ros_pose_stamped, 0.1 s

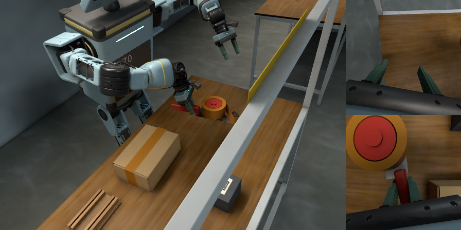R 422 3 168, 30 11 -95, 35 -94 0, 22. L 403 390 253, 53 -14 -84, -26 -97 -1, 70. Base. Camera 1006 -763 967, -52 56 -65, 79 61 -10
right_pose: {position: {x: 0.4216, y: 0.0033, z: 0.1676}, orientation: {x: -0.971, y: -0.175, z: -0.161, w: 0.027}}
right_gripper: {position: 0.0218}
left_pose: {position: {x: 0.4031, y: 0.3896, z: 0.2533}, orientation: {x: 0.951, y: -0.126, z: 0.282, w: 0.034}}
left_gripper: {position: 0.0700}
base: {forward: 0.0000, left: 0.0000, turn_left: 0.000}

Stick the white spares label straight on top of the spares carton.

right_pose: {position: {x: 0.4212, y: 0.0041, z: 0.1692}, orientation: {x: -0.970, y: -0.175, z: -0.166, w: 0.029}}
right_gripper: {position: 0.0001}
left_pose: {position: {x: 0.4026, y: 0.3904, z: 0.2532}, orientation: {x: 0.951, y: -0.126, z: 0.281, w: 0.035}}
base: {forward: 0.0171, left: -0.0182, turn_left: 0.061}
